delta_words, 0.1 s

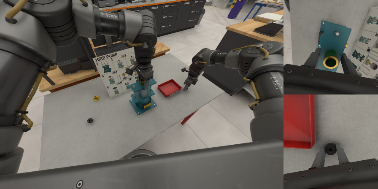R 366 591 519, 0 100 0, 67 0 74, 30. L 8 394 380, 0 100 1, -50 0 87, 58. Base. Head -6 53. Camera 607, 0 79 61, 100 0 0

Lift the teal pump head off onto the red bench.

R down 1 near 1 tipaway 0 open 14 L right 0 close 10 B500500500
